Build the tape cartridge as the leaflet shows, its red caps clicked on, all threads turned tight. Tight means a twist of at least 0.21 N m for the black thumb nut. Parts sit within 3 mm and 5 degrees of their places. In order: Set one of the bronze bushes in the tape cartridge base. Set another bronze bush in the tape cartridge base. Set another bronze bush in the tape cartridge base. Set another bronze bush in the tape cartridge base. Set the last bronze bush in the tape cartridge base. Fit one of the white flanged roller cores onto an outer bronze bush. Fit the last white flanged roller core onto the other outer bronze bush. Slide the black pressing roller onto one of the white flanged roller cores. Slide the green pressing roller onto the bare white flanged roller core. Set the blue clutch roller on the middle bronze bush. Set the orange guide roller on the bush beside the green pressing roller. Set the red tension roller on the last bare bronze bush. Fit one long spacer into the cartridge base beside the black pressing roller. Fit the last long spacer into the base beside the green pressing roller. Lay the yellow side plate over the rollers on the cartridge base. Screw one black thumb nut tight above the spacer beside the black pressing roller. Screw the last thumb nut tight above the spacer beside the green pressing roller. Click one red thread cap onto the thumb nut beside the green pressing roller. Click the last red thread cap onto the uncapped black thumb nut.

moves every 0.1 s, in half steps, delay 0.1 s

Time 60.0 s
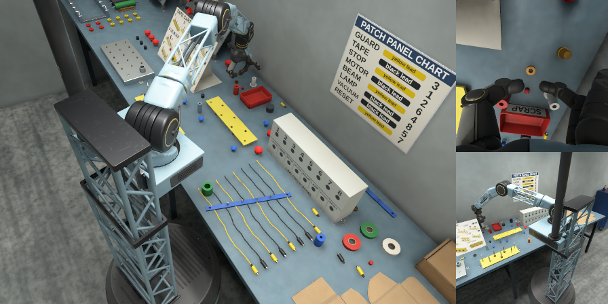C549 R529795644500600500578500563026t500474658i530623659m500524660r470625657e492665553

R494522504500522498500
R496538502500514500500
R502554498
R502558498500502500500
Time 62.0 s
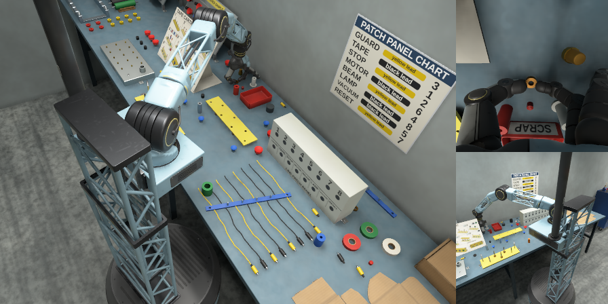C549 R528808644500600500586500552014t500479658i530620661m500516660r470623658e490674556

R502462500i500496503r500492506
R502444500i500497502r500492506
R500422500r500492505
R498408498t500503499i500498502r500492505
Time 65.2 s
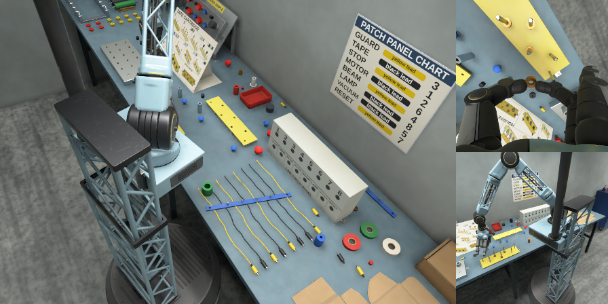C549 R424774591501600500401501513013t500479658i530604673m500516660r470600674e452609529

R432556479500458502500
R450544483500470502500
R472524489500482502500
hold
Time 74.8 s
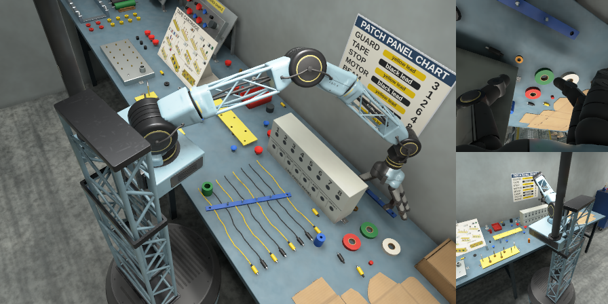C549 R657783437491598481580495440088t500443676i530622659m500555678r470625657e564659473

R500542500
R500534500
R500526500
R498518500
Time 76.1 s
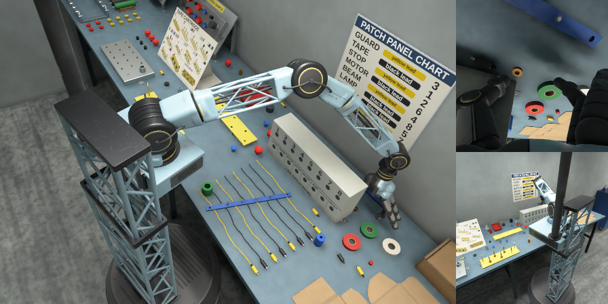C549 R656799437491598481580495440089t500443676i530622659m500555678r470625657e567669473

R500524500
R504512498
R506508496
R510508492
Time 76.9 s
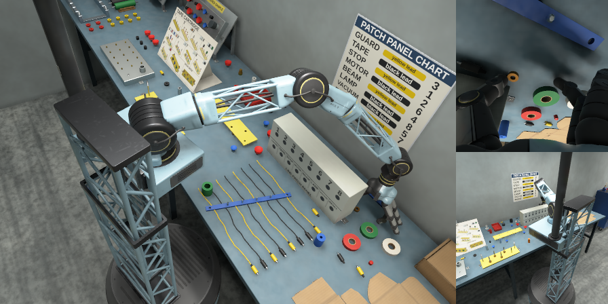C549 R659803435491598482579496439092t500439676i530622659m500555678r470625657e570675469

R522506482500500494500t500506501
R520506482500502494500t500507500
R516506486t500508500
R512506490500500496500
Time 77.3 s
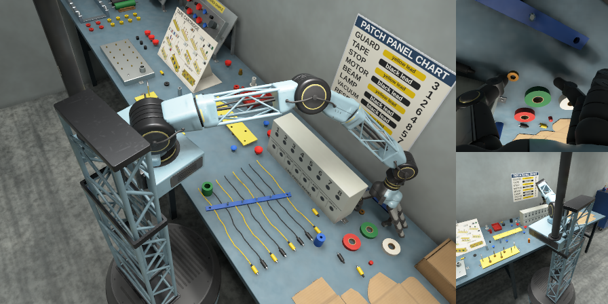C549 R664803431493599485579496439092t500440676i530622659m500555678r470625657e571677464

R508504494t500507500
R502494496
R496484500498500496500t500504500i500503498m500498500
R494478506t500504500m500495500
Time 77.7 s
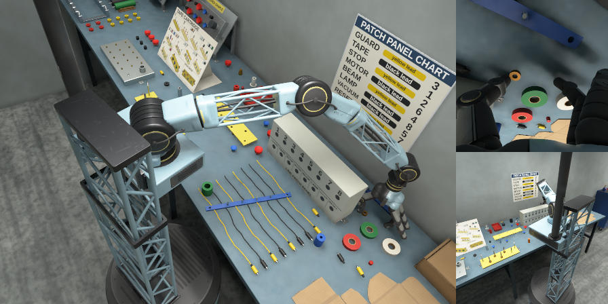C549 R665803430494599485579496439086t500445676i530622659m500555678r470625657e572677462

R494478506t500505500m500491500
R496482506t500508496m500489495
R494486504t500510490m500488489
R494488506500498502500t500511486m500489485
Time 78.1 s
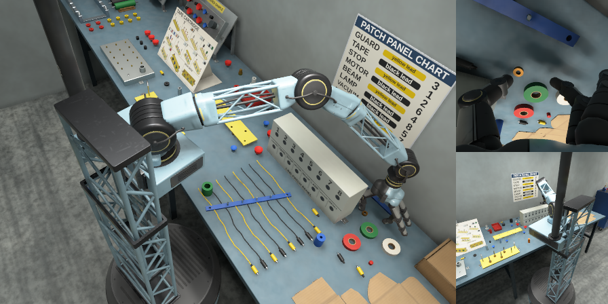C549 R664799431495599485579495439070t500452674i530624657m500545676r470625657e570672464

R494490506t500511485m500490486
R494492504t500510490m500490492
R494494504t500507494m500490496
R494494504t500504498m500494499
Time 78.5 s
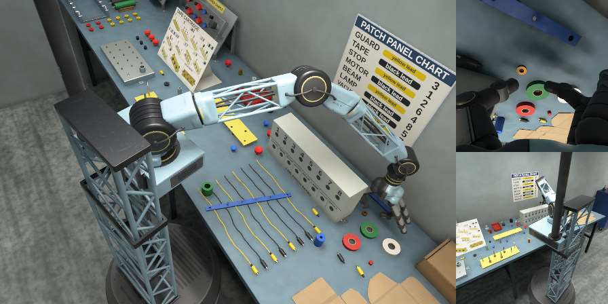C549 R663797432494599485580495440046t500463660i530625657m500533661r470625657e570670465

R494498504t500503500m500495500
R494498504t500503501m500496500
R494500504500498500500t500505502
R494500504t500503500m500499499
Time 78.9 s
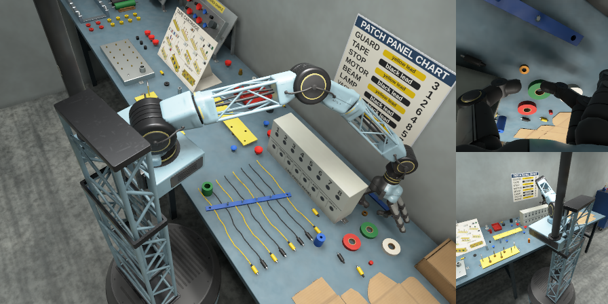C549 R661796433494599485580495440033t500469657i530625657m500526660r470625657e569669466

R494500504t500504499i500496504m500497498r500497503
R494500506t500502500i500501500m500499500r500499500
R494498506t500499500i500501500m500499500
R494498506t500501500i500499501m500497500r500498501
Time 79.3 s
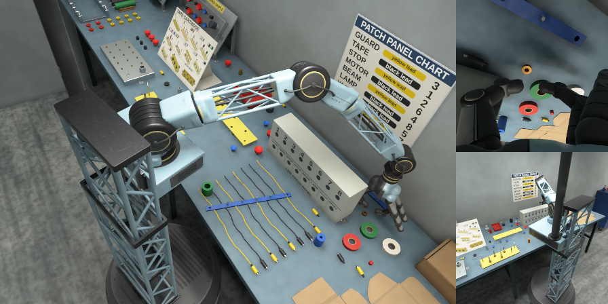C549 R660797434494599485580495441026t500473658i530624658m500523659r470623659e569668467

R496498504502498500500t500499500i500500499m500501500r500502498e498500510
R494500504t500502499i500499501m500498499r500500501e498500510
R494502504t500502500i500501499m500502501r500502499e498498506
Ri500504496e500498500
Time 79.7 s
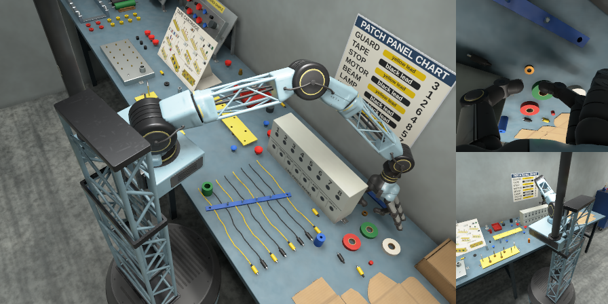C549 R659797435495599486581496441026t500473657i530621660m500522659r470624657e568667469

Ri500503497
Ri500503497
hold
R498502502
R498516502502502498500
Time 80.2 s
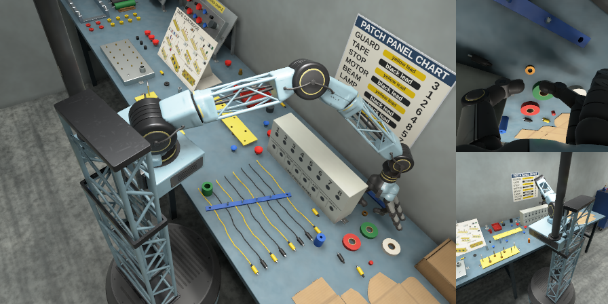C549 R659797435495599485581496441025t500474658i530622659m500523660r470624658e568667469

R500534504502502496500r500501499
R500550500502500496500
R500554500
R498544500
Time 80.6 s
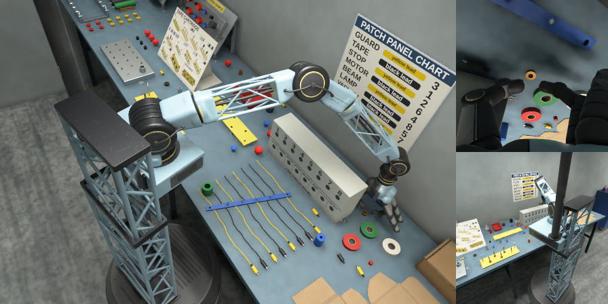C549 R659801435496599486580495440025t500474657i530622659m500523660r470624658e569669469

R500526502
R500510502
hold
hold
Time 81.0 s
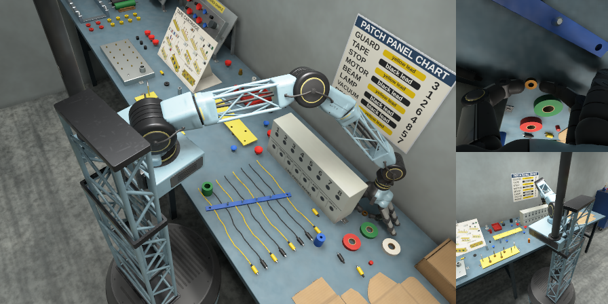C549 R659809436497599487580495441025t500475657i530622659m500523660r470623658e570674468

R500498500t500503501i500502498m500496500
R498492500t500504501m500495500
R498492500m500495500
Rt500504500i500503497m500495500
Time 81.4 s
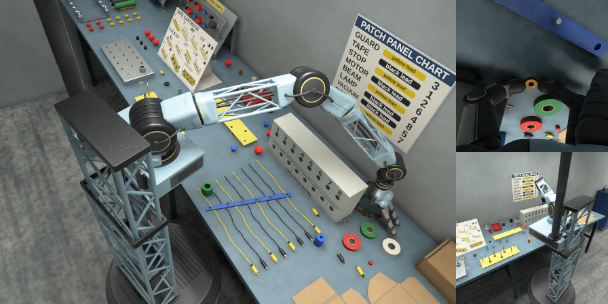C549 R659808435497599487580495441019t500477658i530621660m500520660r470623658e570673468

R500498500t500503500m500495500
Rt500503500m500495500
Rt500500499m500498499r500501499
Rt500501498i500501499m500496497r500498501
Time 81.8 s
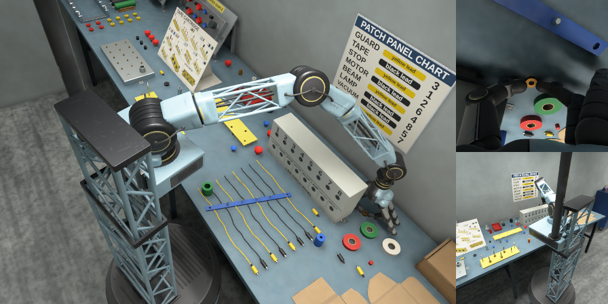C549 R659807435497599487580495441015t500479659i530621661m500517661r470623658e570672468

R500500500t500502498i500497503r500494505
R500492500498502502500t500504498i500494504m500494497r500493506
R500480500494502504500i500494505m500495498r500495504
R500460502i500494504r500497502
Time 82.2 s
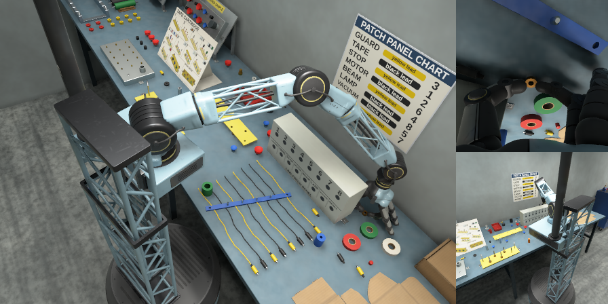C549 R659806435496599486580495440015t500478658i530616664m500516660r470615665e570673468

R500438502i500492505r500497502
R500410498i500494504
R500392498i500494504r500496503
R502378500i500494503r500496503
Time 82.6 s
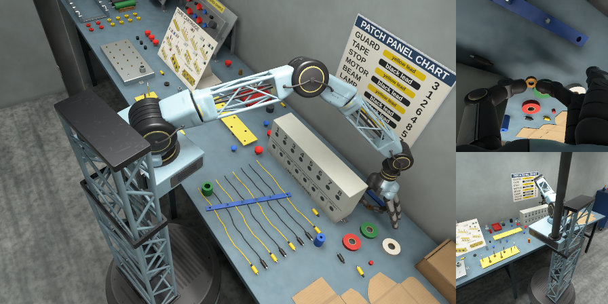C549 R659792435495599484580494440014t500479658i530608669m500517660r470612667e567665470

R502370502
R502366500r500501499
R494372504500498502500i500497502
R464394521500494502500
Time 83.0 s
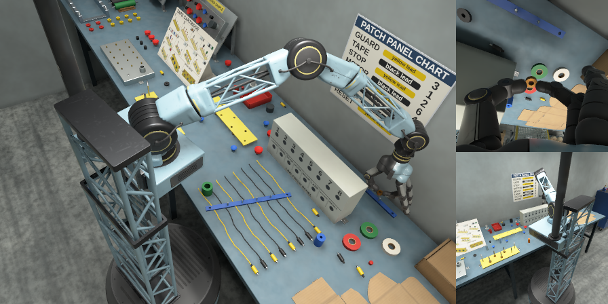C549 R659766436496599484580494440014t500479658i530602672m500517660r470608670e562649470

R429418543500490502500
R403448558500486502500e423406553
R391472562500484500500
R389488564500484502500
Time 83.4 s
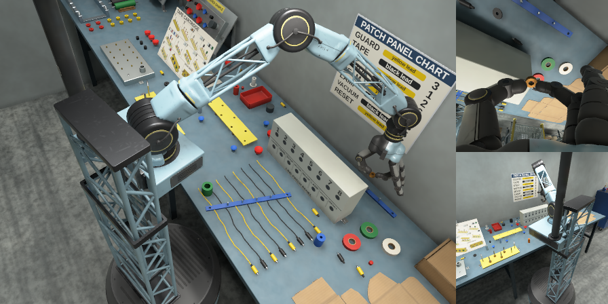C549 R647751443496599485584495446014t500479658i530600674m500517660r470607671e549630476

R387488564500484502500
R387488566500484502500
R387488568500484502500
R387492566500484502500
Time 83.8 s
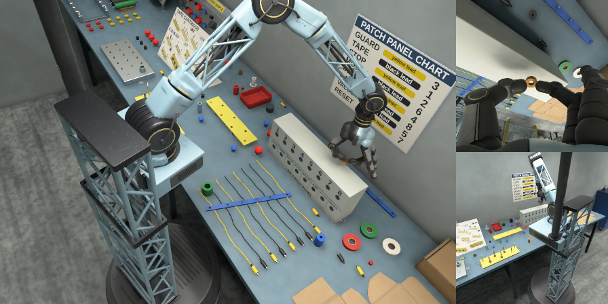C549 R621748458499599485590494457014t500479658i530600674m500517660r470607671e532614484

R387496566500484502500
R387498564500484502500
R387498564500484502500
R387498562500484502500
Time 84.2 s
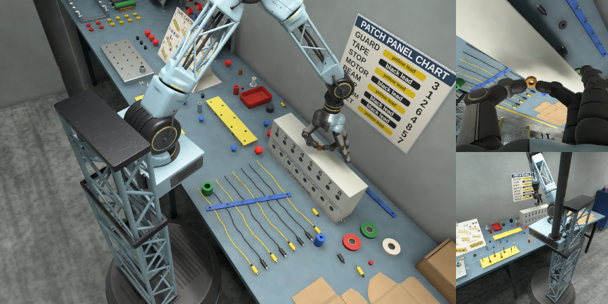C549 R598748472501599485594494468014t500479658i530600674m500517660r470607671e515602488

R387498562500484502500
R387498562502484502500
R387498562502484500500
R387498560500484500500
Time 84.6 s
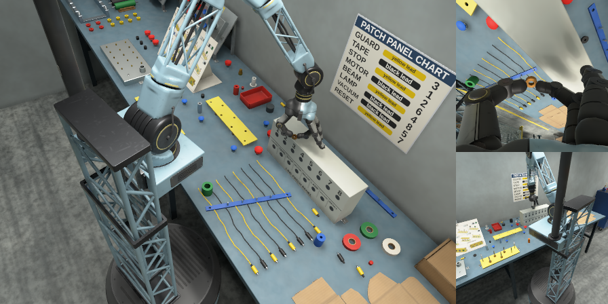C549 R575747485502599486598495479014t500479658i530600674m500517660r470607671e499593490

R385498560500484502500
R385498562500484502500
R385500560502484502500
R385500558502484502500
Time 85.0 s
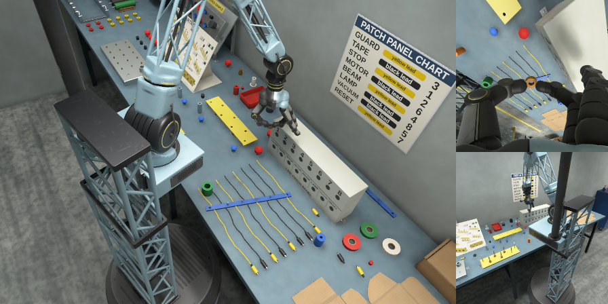C549 R552747498505599486599494491014t500479658i530600674m500517660r470607671e483587489

R385502558500484502500
R387512558500486502500e440492507
R387524556502486502500e448498515
R387532554502484502500
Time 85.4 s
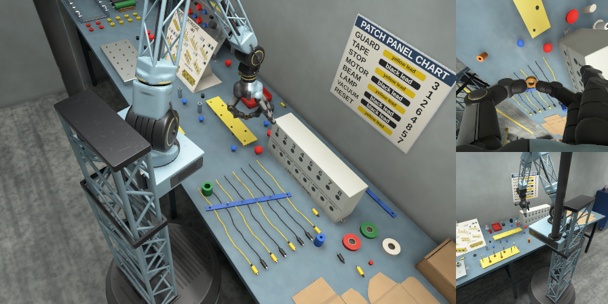C549 R528749510506599487600494502014t500479658i530600674m500517660r470607671e470584489

R387534552502484502500
R387536550502484502500
R387536552502486502500
R385536550500486502500
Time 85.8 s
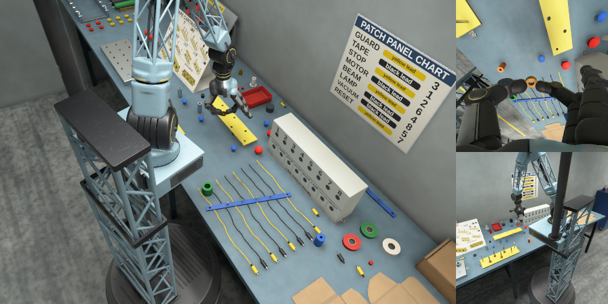C549 R505756521507599488599494513014t500479658i530600674m500517660r470607671e460585494

R385538548500484502500
R385538546502484502500
R385538544502484502500
R383536542502484502500
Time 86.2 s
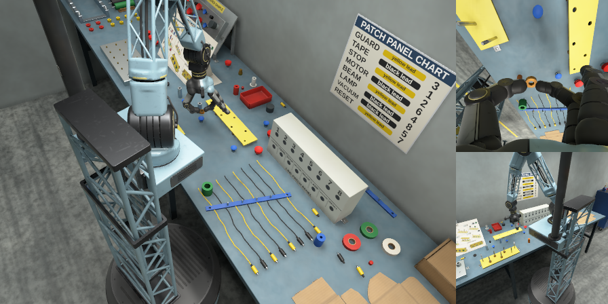C549 R482764532508599489597495524014t500479658i530600674m500517660r470607671e449589502

R381538538500484502500
R381538534500486502500
R383540530502486502500
R396548522502486502500
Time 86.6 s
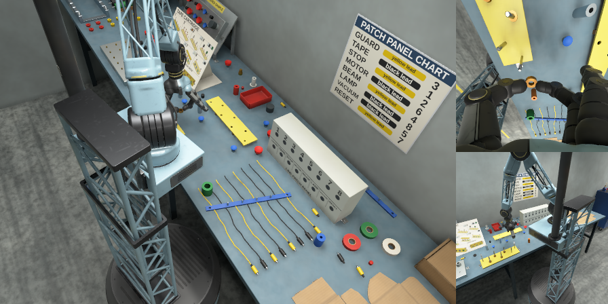C549 R457772540509599489594495534014t500479658i530600674m500517660r470607671e435595510

R412554512502488502500
R434552507502492502500
R454540501500496502500
R476522500500498502500
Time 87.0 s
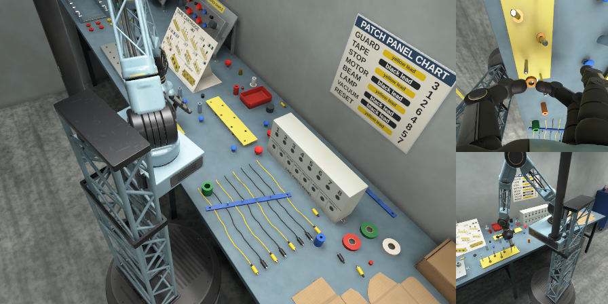C549 R441782543510599491591495541014t500479658i530600674m500517660r470607671e422603517

hold
hold
hold
hold
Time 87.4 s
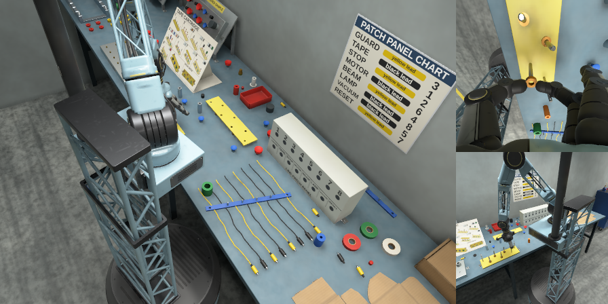C549 R439784543509599491591495542014t500479658i530600674m500517660r470607671e421605519

hold
R502510498
R502520496502498498500
R502524498
R500522498
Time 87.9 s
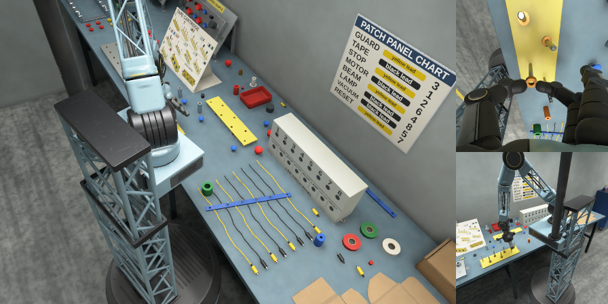C549 R439785542509599491591495542014t500479658i530600674m500517660r470607671e421606520

R502524498
R502530500
R500540500
R498550500
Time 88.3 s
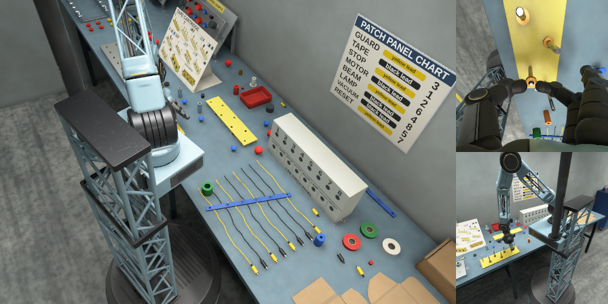C549 R439791542510599491590494543013t500479658i530600674m500516660r470607671e420610525

R500554500
R500552500
R500536500
R500520500t500502499m500496498r500503498
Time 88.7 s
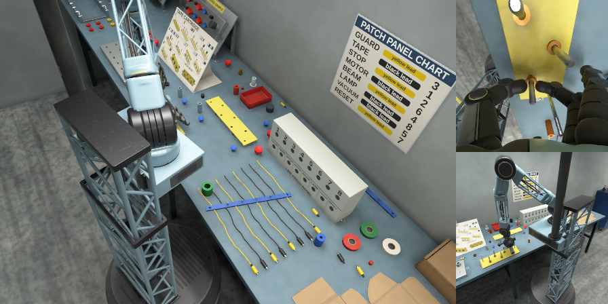C549 R439802542510599491590494543013t500479658i530600674m500516660r470607671e420620533

R500508500t500501500m500499500r500501499
R500504498t500499500m500501500r500501500
R500502500
Rt500498500m500501500r500502499
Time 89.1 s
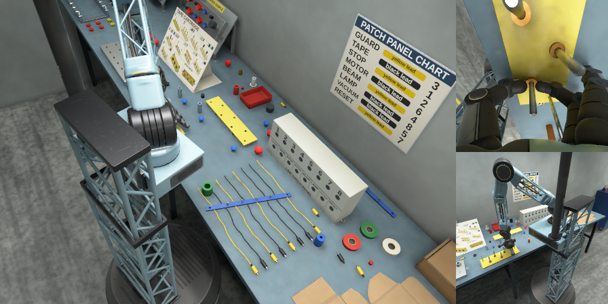C549 R439805542510599491590494543014t500479658i530600674m500516660r470606672e421622535

Rt500498500m500502500
Rt500496500m500504500
Rt500495500i500508495m500506500r500505496
R500498498t500497500i500515490r500510492
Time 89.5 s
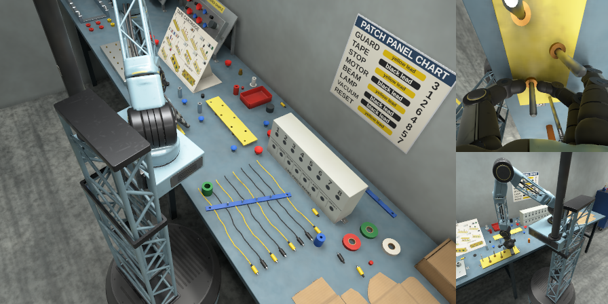C549 R439805542510599492590494543019t500476658i530600674m500519660r470607671e421622535

R500488498i500516490
R500476500i500515489r500512490
R500458500i500511491r500509493
R502444500i500507494r500507494
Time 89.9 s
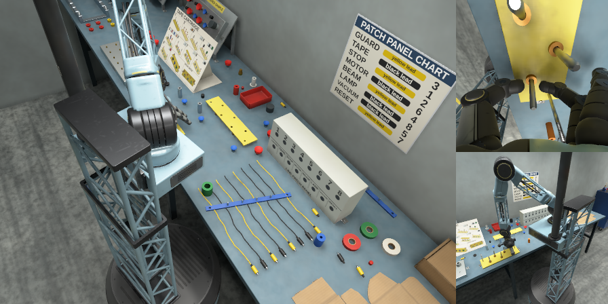C549 R439803542510599492590494543026t500474658i530617664m500523660r470617663e421620534

R502424500i500505496r500504497
R500410498i500503498
R500404500
R500410500
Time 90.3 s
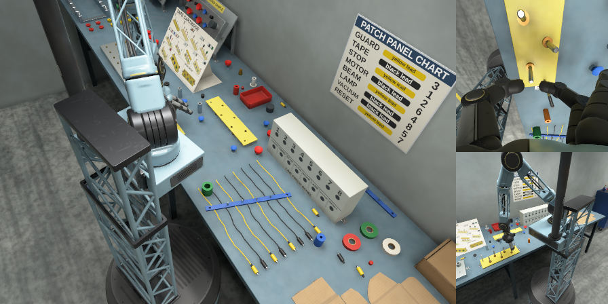C549 R439786542510599492590494543026t500474658i530625657m500523660r470625657e420608522

R500426500
R500444500
R500470500
hold
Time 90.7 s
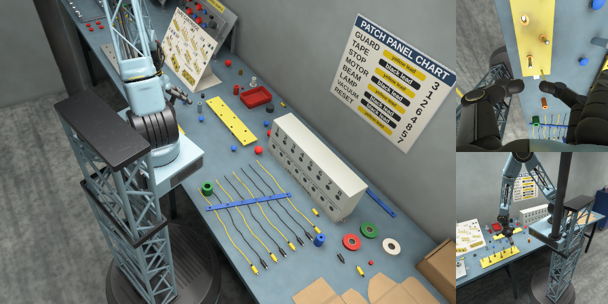C549 R439771542510599492590494542026t500474658i530625657m500523660r470625657e421596507

hold
hold
Rt500500501m500501501
Rt500491509m500510508
